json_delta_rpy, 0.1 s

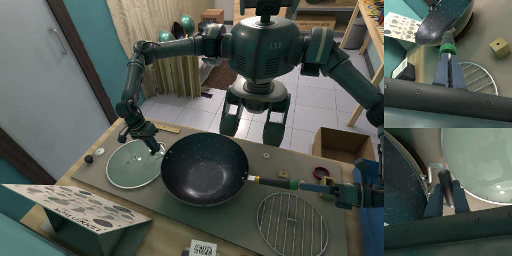R 530 -312 107, 1 33 -94, 0 -94 -33, 17. L 533 249 139, 0 -96 -28, -62 22 -75, 4. Base. Camera 954 110 748, -63 -35 -69, -39 91 -10

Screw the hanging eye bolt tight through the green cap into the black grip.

{"right": {"grip": 0.11}, "left": {"grip": 0.29}}
